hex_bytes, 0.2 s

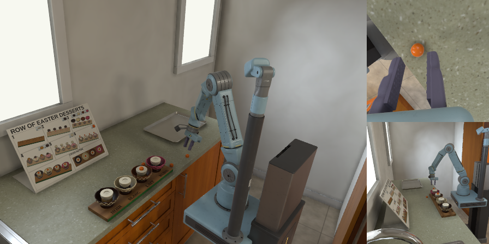R 74 821 1403, -28 94 -20, -59 0 81, 30. Base. Camera 884, 3 43 90, 100 -7 0

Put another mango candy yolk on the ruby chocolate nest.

7CD7DA8707FB80080D955800800800
